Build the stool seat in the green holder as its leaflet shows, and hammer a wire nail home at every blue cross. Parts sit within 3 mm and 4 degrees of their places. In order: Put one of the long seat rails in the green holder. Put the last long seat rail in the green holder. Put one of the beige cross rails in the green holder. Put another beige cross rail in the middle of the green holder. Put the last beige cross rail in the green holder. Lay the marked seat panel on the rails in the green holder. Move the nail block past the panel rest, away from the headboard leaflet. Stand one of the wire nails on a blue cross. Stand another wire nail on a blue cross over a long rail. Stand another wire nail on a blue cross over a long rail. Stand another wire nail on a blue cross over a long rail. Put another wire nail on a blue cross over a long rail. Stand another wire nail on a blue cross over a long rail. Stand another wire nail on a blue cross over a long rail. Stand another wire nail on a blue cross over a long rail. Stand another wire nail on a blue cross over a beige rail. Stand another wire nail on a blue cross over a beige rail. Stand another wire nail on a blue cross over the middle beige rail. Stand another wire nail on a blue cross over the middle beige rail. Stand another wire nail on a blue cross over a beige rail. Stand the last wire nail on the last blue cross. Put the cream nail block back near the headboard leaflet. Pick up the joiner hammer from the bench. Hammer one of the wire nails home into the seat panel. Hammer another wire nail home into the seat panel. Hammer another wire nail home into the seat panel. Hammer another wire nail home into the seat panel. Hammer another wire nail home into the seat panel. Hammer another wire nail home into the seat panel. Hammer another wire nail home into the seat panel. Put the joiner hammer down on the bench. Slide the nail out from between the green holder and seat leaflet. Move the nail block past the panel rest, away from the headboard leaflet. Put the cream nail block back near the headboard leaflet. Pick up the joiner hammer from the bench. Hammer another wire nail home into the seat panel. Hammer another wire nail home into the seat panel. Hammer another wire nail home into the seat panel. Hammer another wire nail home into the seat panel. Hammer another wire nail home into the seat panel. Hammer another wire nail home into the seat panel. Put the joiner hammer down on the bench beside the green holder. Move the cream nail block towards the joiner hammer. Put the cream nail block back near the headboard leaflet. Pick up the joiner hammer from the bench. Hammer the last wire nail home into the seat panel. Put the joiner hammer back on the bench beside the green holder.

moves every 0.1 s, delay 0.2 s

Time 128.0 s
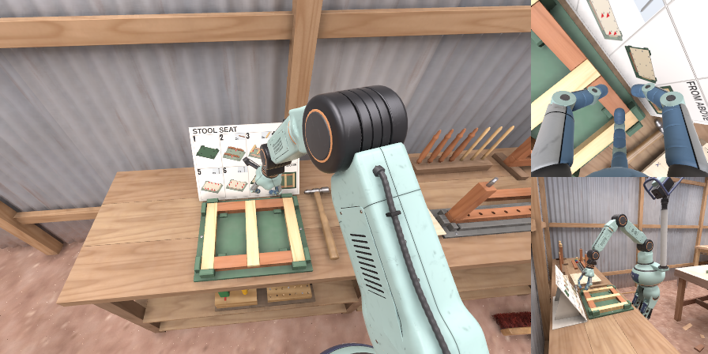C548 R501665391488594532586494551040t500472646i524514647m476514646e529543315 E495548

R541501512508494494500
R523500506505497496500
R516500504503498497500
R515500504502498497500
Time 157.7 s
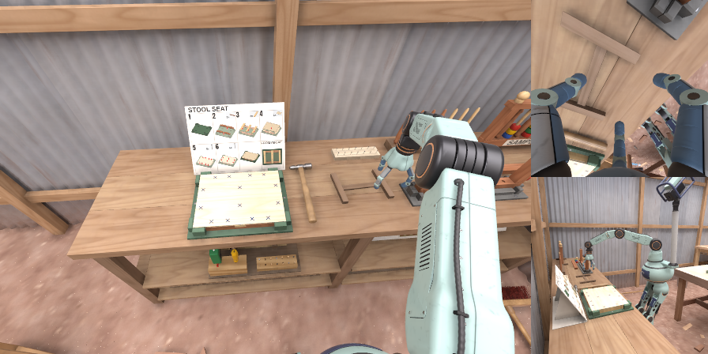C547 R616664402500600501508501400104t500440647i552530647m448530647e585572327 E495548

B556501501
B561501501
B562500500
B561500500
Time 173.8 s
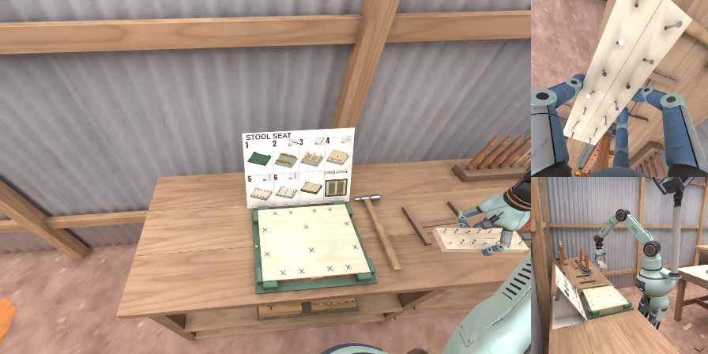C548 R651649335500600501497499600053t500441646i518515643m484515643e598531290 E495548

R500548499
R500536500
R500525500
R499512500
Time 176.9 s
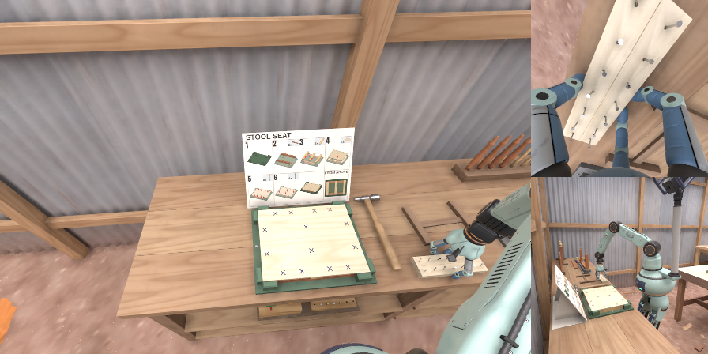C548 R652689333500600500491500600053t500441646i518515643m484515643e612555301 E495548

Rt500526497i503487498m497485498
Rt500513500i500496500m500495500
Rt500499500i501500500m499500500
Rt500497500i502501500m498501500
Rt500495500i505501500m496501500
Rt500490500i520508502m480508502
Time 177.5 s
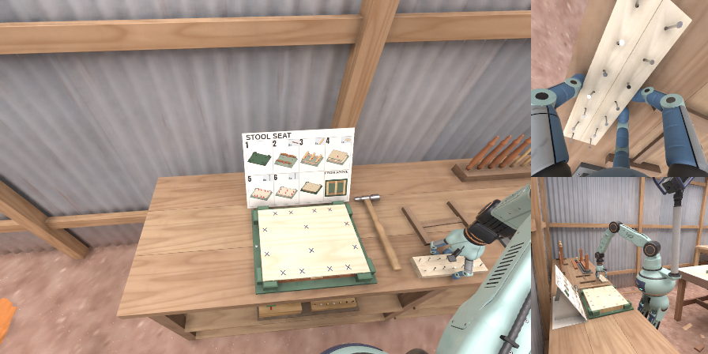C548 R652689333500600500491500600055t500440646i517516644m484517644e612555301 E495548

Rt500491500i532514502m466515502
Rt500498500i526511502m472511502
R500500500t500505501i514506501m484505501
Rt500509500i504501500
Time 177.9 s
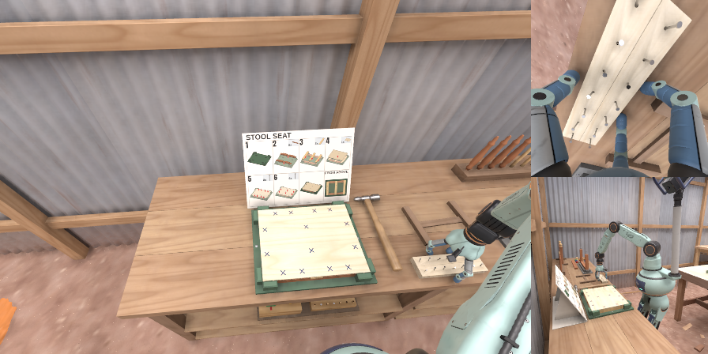C548 R652689333500600500491500600093t500430646i540525646m461526646e612555301 E495548

Rt500510500
R500495500t500509500
R500488500
R500481500t500505500
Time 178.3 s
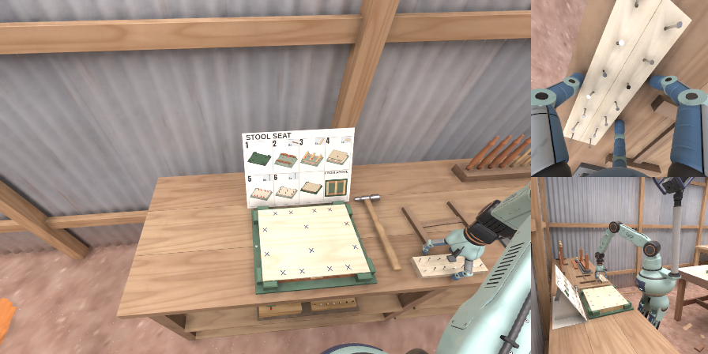C548 R651688333500600500491500600099t500440646i548528646m452528647e612555301 E495548

R500477500t500504500
R500478500t500502500
R500483500
R500489500t500499500
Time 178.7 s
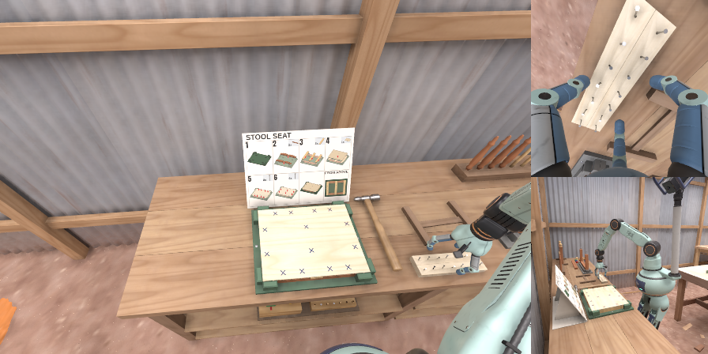C548 R652680333500600501491499600095t500445647i548528646m452528647e610550299 E495548

hold
hold
hold
hold
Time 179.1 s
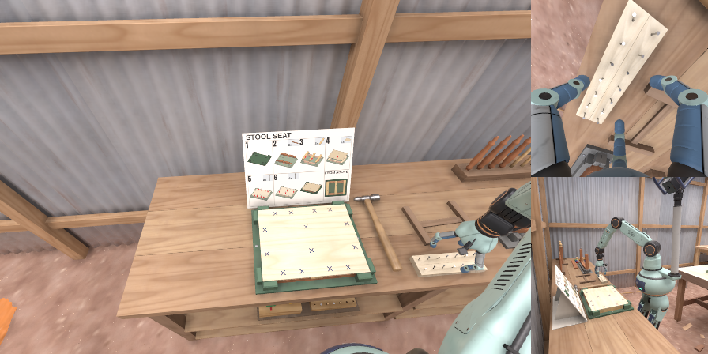C548 R651676333500600500491500600095t500445647i548528646m452528647e608547298 E495548

hold
Rt500498501i502500501m499501501
Rt500491502i508504502m493504502
Rt500484502i516509502m485509501
Rt500480500i519511500m481511499
Rt500483498i515509498m484509498
Rt500489498
hold
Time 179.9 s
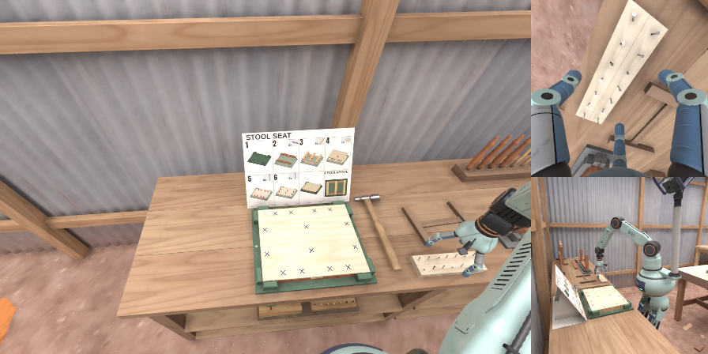C548 R652676333500600500491500600127t500429649i563536648m438536648e608547298 E495548

hold
R500498500t500501500i499499500m501499500
R502490500t500513500i489494500m511494500
R506483499
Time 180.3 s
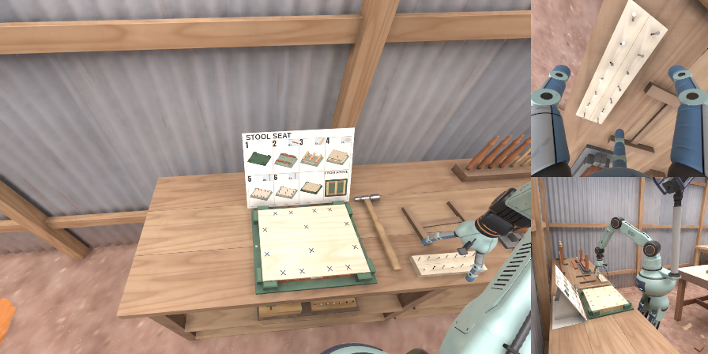C548 R651676333500600500491500600142t500418647i571541646m429541646e608547298 E495548

R519483495t500511500i490494500m510494500
R534487490t500506500i491494500m509494500
R546493487t500505500i490494500m510494500
R549500486t500505500i490494500m510494500
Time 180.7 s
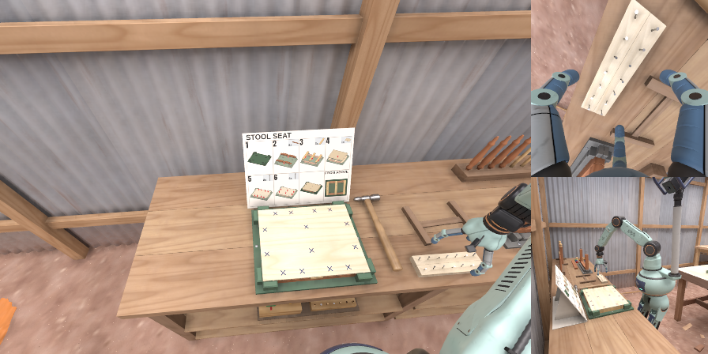C548 R655670332500600500491500600122t500431647i560535647m440535647e608544295 E495548

R537512490t500506500i490495500m510495500
R521522494t500507500i490494500m510494500
R508524498t500508500i490494500m510494500
R502520499t500509499i490494496m510494496
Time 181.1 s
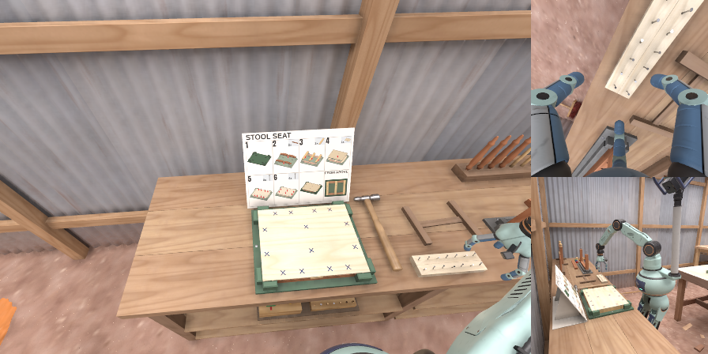C548 R674671327499600500491500600100t500437647i548528647m451528647e618552292 E495548

R500511500t500509500i490494492m510494492
Rt500509499i489494487m511494487
Rt500510498i490494489m510494489
Rt500512492i490495493m510494493
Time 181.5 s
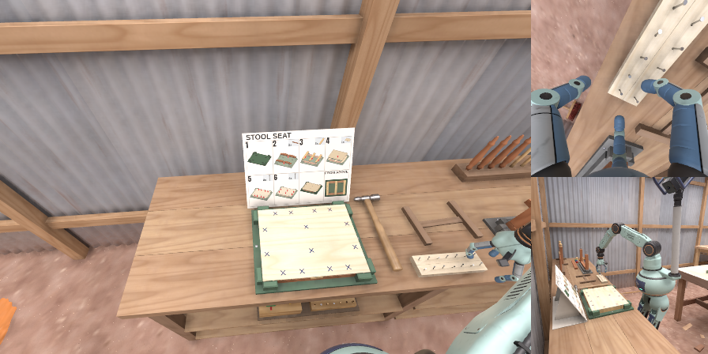C548 R676679327500600500491500600074t500448647i536520643m464521643e621558292 E495548

Rt500512490i491495498m510494498
Rt500512488i489494499m511494499
Rt500511493i490494500m510495500
Rt500508497i495497500m505497500
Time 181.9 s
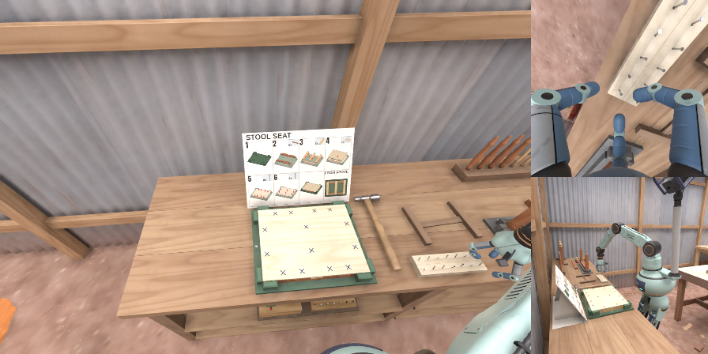C548 R676679327500600500491500600045t500462640i523514633m477513633e621558292 E495548

Rt500506499i497498500m503498500
Rt500505500
Rt500505500
Rt500507500
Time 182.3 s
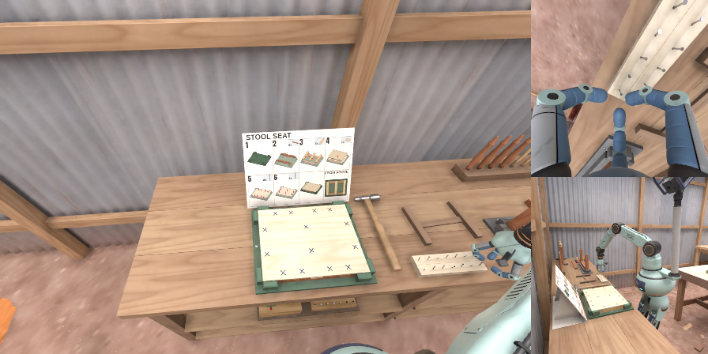C548 R676679327500600500491500600025t500474633i515509633m485509633e621558292 E495548

Rt500506500
Rt500503500
R500501500t500503498i495497497m505497497
R500506500i497498498m503498498
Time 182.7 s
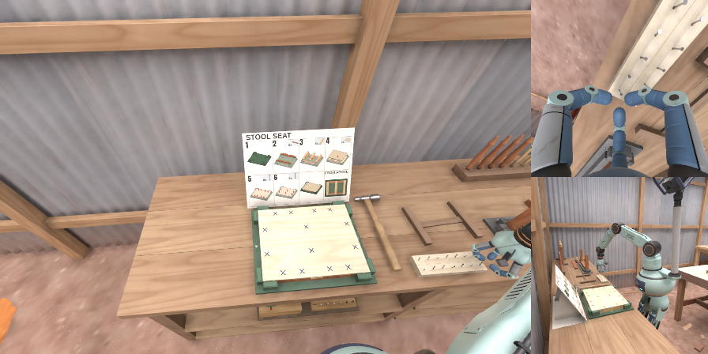C548 R676679327500600500491500600019t500481633i514508633m486508633e621558292 E495548

R501511500t500505497i494496496m506496496
R501512500t500501501i502501502m498501502
R500512500i503502502m497502502
R499511500
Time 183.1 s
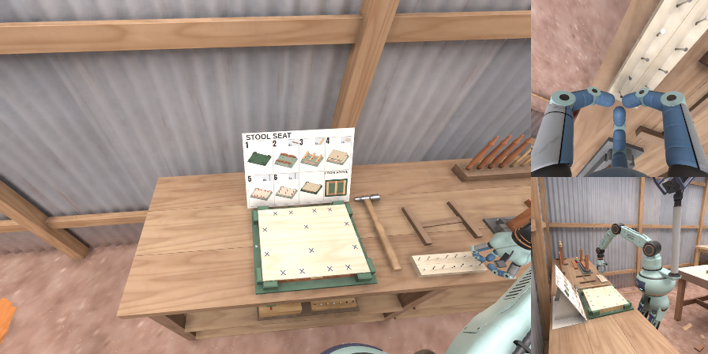C548 R676681327500600500491500600012t500484631i511506631m489506631e622560293 E495548

R500509500
R500505500
hold
hold
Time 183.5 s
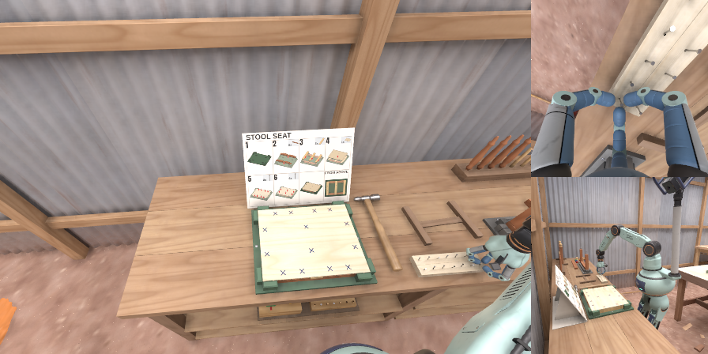C548 R676686327500600500491500600015t500484632i513508632m487508632e623563294 E495548

Rt500505500i496498500m504498500
hold
Rt500505500i496498500m504498500
Rt500504500i496497500m504498500
Rt500504500i496497500m504498500
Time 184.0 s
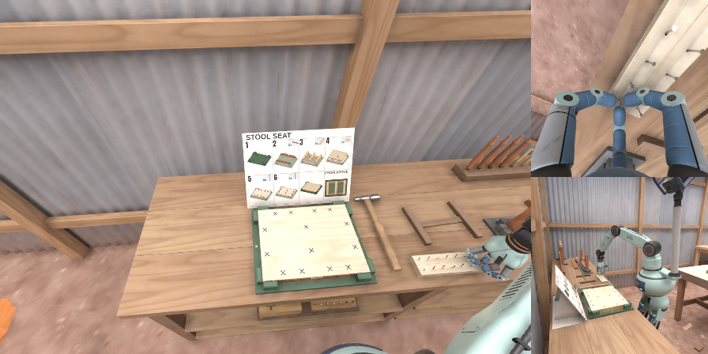C548 R676686327500600500491500600010t500488632i511507633m489507633e623563294 E495548

Rt500504500i496497500m504497500
Rt500504500i495498500m504497500
Rt500504497i494497496m505497496
Rt500511491i485492486m515492486
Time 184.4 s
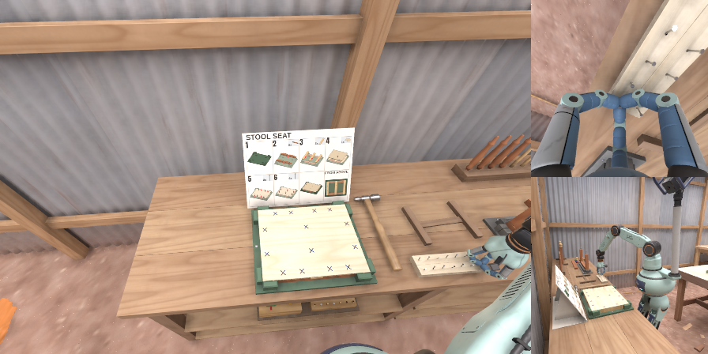C548 R676686327500600500491500600000t500492633i507504633m493504633e623563294 E495548

Rt500516484i478488475m522488474
Rt500517484i477488474m523487474
hold
hold
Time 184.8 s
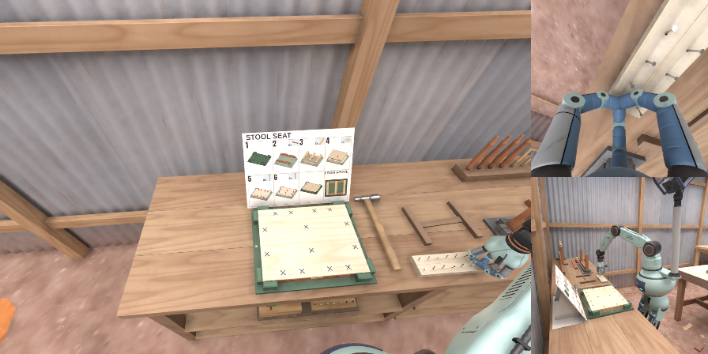C548 R676686327500600500491500600000t500495632i506503632m494503632e623563294 E495548

R500493500
R500484500
R500475499
R499467499m522487475
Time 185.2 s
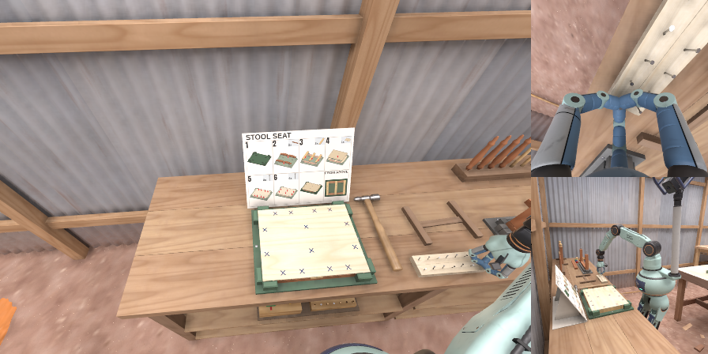C548 R676684327500600500491500600000t500495631i506503632m494503632e622562293 E495548

R496457500
R489451500
R468465499m522487476
R446485498
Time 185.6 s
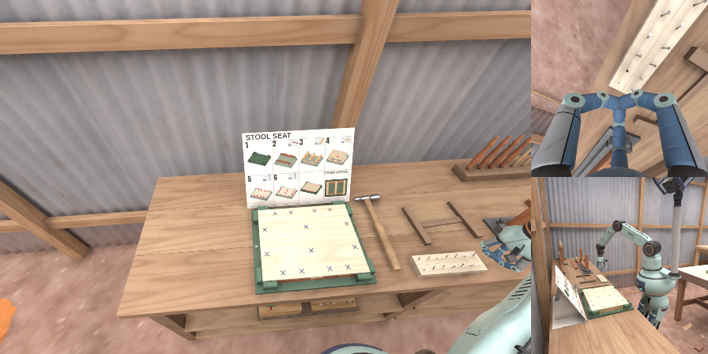C548 R675668327500600501491499600000t500495631i506503632m494503632e618552291 E495548

R437497498
R436499497
R436500497
R436500497
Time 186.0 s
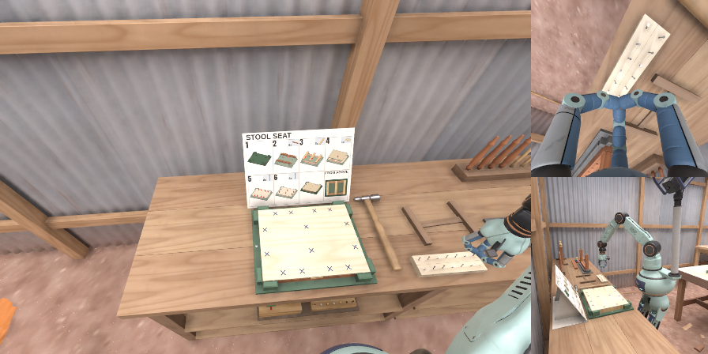C548 R652661325501600501491499600000t500495631i506503632m494503632e606537290 E495548

R436500497
R435500497499499501500
R436500498
R437501498
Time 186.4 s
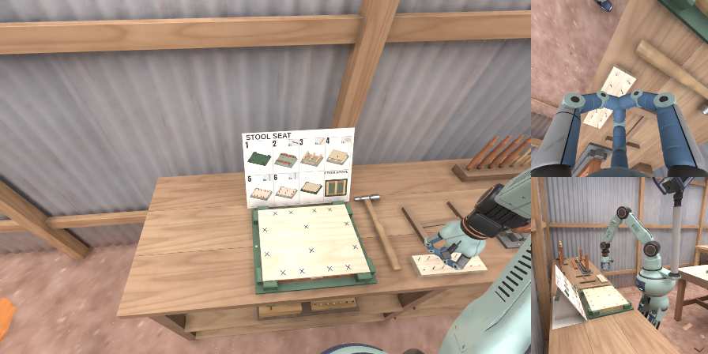C548 R624661324501600500491500600000t500495631i506503632m494503632e591527290 E495548

R436501497
R436500497
R436500498
R437501498
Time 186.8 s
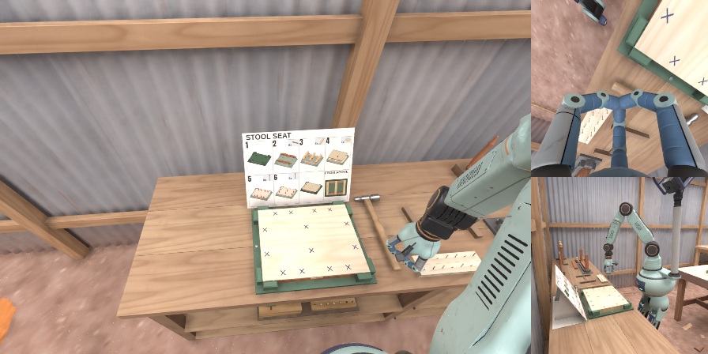C548 R599661322501600500490500600000t500495631i506503632m494503632e576521291 E495548

R443506498
R452514498
R473523500
R491528501
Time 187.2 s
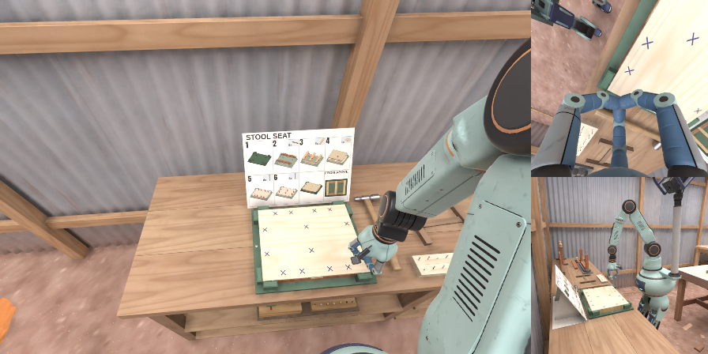C548 R570663321501600500490500600000t500495631i506503632m494503632e563518292 E495548

R499527502
R500522501
R500512500
hold
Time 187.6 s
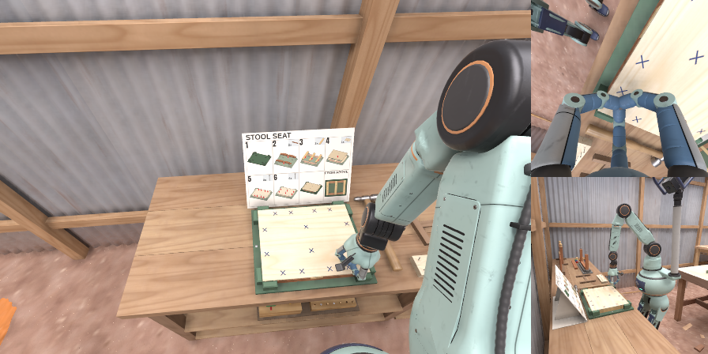C548 R565675320500600499490501600000t500495631i506503632m494503632e560526302 E495548

hold
hold
hold
hold
hold
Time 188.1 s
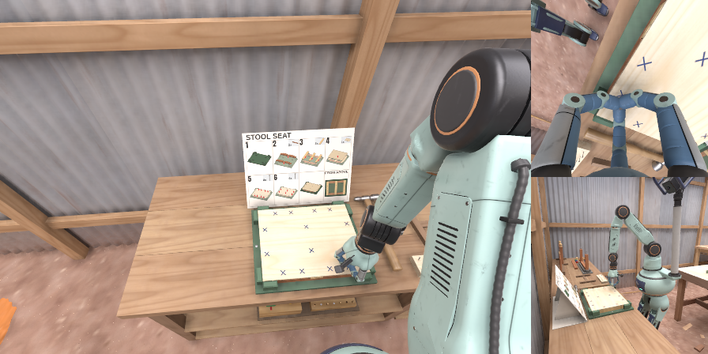C548 R565676320500600500490500600000t500495631i506503632m494503632e561528305 E495548

R499500501
hold
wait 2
R501504504
R501508506
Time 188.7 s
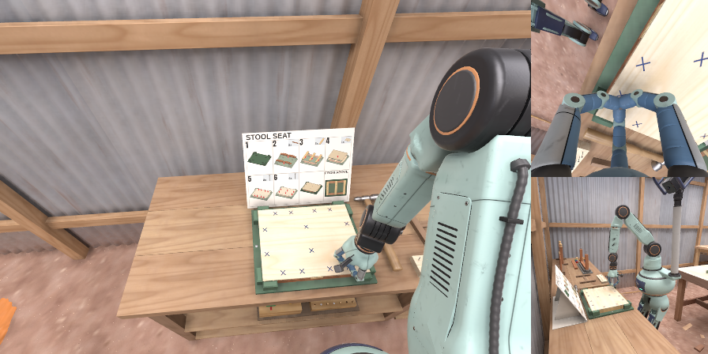C548 R565676321500600500490500600000t500495631i506503632m494503632e561528305 E495548

R500509505
R500507502m522487477
R500506500
R500509500
